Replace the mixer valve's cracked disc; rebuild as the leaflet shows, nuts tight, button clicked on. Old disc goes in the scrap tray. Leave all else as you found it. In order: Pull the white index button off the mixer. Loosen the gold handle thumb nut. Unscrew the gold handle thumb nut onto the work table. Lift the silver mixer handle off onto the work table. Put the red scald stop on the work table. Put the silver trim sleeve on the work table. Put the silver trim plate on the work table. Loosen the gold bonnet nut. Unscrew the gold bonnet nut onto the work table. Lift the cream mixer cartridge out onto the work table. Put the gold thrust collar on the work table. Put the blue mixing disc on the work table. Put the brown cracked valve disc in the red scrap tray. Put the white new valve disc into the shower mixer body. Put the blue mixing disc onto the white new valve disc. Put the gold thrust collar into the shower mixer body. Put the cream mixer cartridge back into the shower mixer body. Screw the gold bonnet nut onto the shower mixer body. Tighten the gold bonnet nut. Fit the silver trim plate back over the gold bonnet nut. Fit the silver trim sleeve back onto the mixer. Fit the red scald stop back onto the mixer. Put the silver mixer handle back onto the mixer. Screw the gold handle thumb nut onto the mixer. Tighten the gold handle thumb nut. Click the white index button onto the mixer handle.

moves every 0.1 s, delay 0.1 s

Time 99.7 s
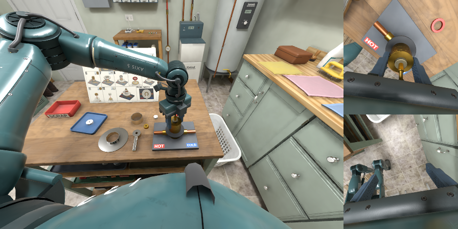C546 R622559280499600500598501482110e633523208 L506596328501600500575499566050e434520318 E510546

L500500500500444501500
L500500500499457501500
L500500500499479500500
hold
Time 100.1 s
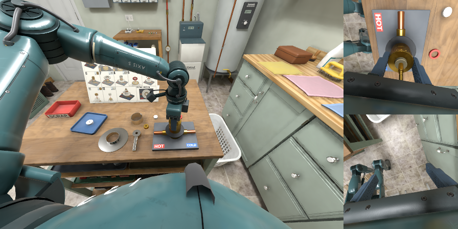C546 R622559280499600500598501482110e633523208 L506596328500600500516500599050e436516317 E510546

hold
L500500500499500500511
hold
hold
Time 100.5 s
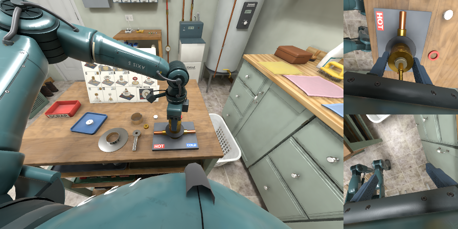C546 R622559280499600500598501482110e633523208 L506596328500600500514500599057e436515317 E510546

hold
L500500500500504500500
L500500500500523500500
L500500500500544500500
